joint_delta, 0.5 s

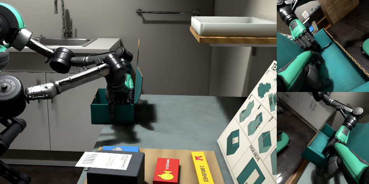R joints 60 32 -42 80 87 -84 -58, 543 -113 845, -2 4 -100, 0 100 4, 53, tips 15 15 125, 21 83 125, 4 84 126, -12 80 122, -27 79 109. L joints 61 17 -43 71 75 -82 -57, 563 24 817, 1 -1 -100, 1 100 -1, 59, tips 14 -10 124, 21 -84 125, 4 -83 125, -13 -84 121, -27 -83 111. Torso joints 206. Base. Camera 620 -1309 1245, 1 97 -26, 100 -1 1

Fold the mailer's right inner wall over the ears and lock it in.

R514489493475496489485493t500507500i500499500m500500500r500501500l500489500 L496496493482495502488483t501495501i500508500m501497502r500499500l499496499 T499 B500500500
